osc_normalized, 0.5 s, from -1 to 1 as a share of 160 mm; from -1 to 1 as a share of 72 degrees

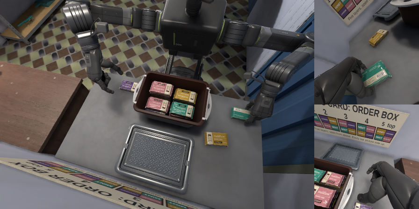R 529 -219 214, -15 44 -89, 97 -11 -22, 46, tips 15 5 125, 15 88 125, 6 43 74, -10 40 66, -21 39 59. L 442 363 22, 0 0 -100, -100 1 0, 34, tips 15 -13 124, 16 -80 125, 6 -44 71, -10 -40 64, -21 -39 58. Base. Camera 782 39 666, -40 -15 -90, -27 96 -4

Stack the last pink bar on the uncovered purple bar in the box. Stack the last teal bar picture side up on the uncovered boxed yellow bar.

[0.047, 0.488, 0.133, 0.405, 0.173, -0.147, 0.05, 0.000, 0.000, 0.000, 0.000, 0.000, 0.000, 0.000, 0.000, 0.000, 0.000, 0.000, 0.000, 0.000, 0.000, 0.000, 0.023, -0.100, 0.340, -0.054, 0.021, 0.022, 0.61, 0.002, -0.024, -0.007, 0.000, 0.027, -0.006, 0.000, -0.001, -0.034, 0.001, 0.001, -0.028, 0.003, -0.004, -0.027, 0.000, 0.000, 0.000]
